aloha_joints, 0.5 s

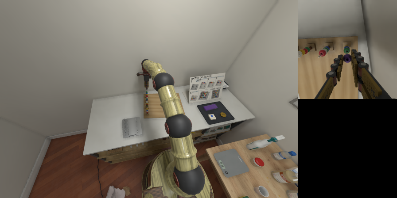R joints -4 53 9 51 0 67 103, 831 51 990, 0 0 -100, 99 -16 0, 20. Torso joints 260. Base. Head -11 51. Camera 58 178 1746, 62 -12 -78, -19 -98 0
[-0.062, 0.919, 0.163, 0.882, 0.002, 1.166, 1.791, 0.15, 0.260, 0.000, 0.000, 0.000, -0.191, 0.882]

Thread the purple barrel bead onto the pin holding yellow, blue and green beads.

[-0.062, 0.921, 0.169, 0.887, 0.003, 1.153, 1.791, 0.12, 0.260, 0.000, 0.000, 0.000, -0.190, 0.882]
